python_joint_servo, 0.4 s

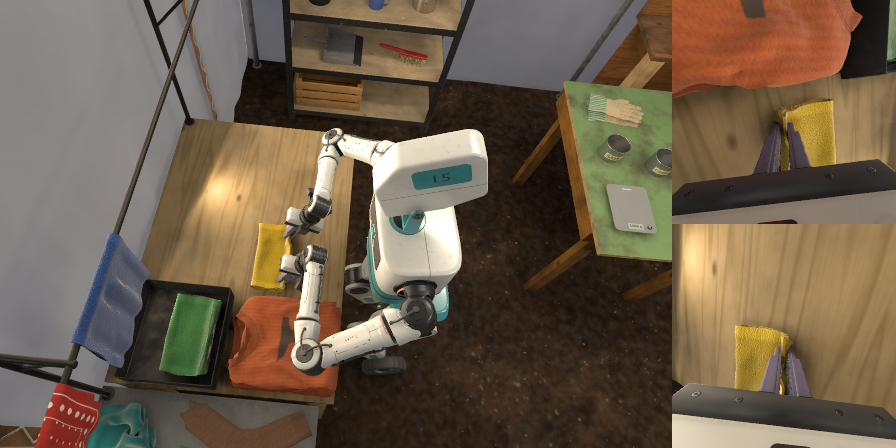R joints 46 42 -70 132 -146 99 173, 403 -160 819, 42 -5 -91, -90 11 -42, 10. L joints 72 19 -94 116 46 -88 1, 417 9 818, 41 -6 -91, 90 -12 41, 13. Torso joints 341. Base. Camera 341 550 2304, -7 -45 -89, -100 4 6
right.servo_j([0.805, 0.738, -1.215, 2.296, -2.552, 1.733, 3.013])
right.gripper.move(0.010)
left.servo_j([1.250, 0.331, -1.649, 2.018, 0.794, -1.543, 0.017])
left.gripper.move(0.013)
torso.move(0.341)
base.move(0.000, 0.000, 0.000)

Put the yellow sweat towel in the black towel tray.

right.servo_j([0.832, 0.741, -1.196, 2.320, -2.528, 1.756, 2.992])
right.gripper.move(0.007)
left.servo_j([1.270, 0.324, -1.629, 2.029, 0.799, -1.577, 0.039])
left.gripper.move(0.010)
